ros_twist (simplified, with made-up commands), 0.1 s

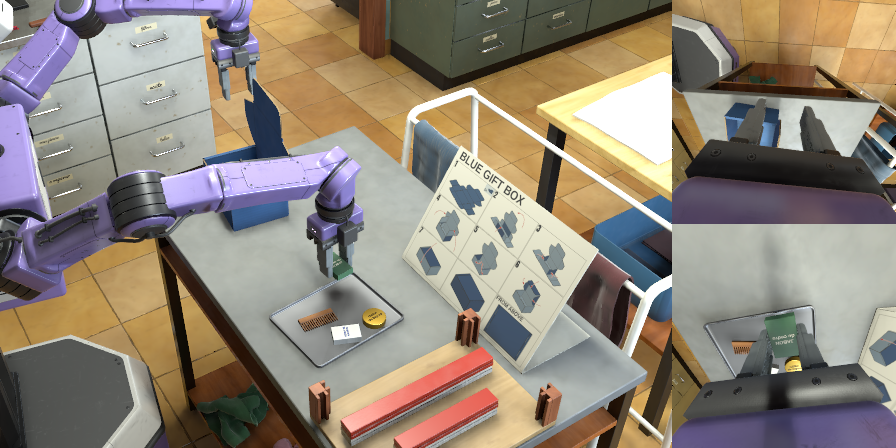R 613 -331 70, 0 0 -100, 96 29 0, 36. L 581 193 164, -1 -2 -100, 100 7 -1, 49. Base. Camera 204 -1449 1140, 27 73 -63, 93 -35 -1

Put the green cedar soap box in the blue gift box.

right_twist: {linear: {x: -0.128, y: 0.191, z: 0.039}, angular: {x: 0.00, y: -0.01, z: 0.88}}
right_gripper: {position: 0.033}
left_twist: {linear: {x: 0.000, y: 0.000, z: 0.000}, angular: {x: 0.00, y: 0.00, z: 0.00}}
left_gripper: {position: 0.049}
cmd_vel: {linear: {x: 0.000, y: 0.000}, angular: {z: 0.00}}
